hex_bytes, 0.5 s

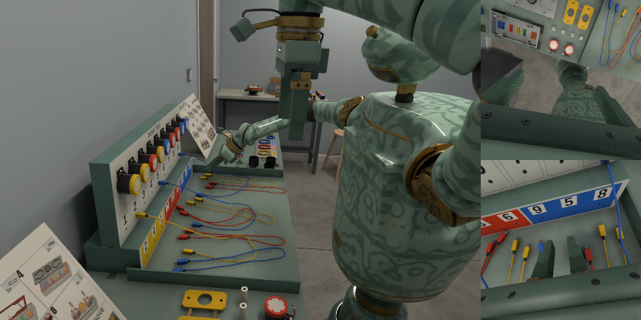R -104 514 1179, -70 71 6, 7 -1 100, 21. L 84 129 491, 0 100 0, 0 0 100, 110. Base. Camera 620, 1 38 93, 100 -4 0

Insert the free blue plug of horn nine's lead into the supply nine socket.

5C557082E800800800CF9800800800800800800000800800800
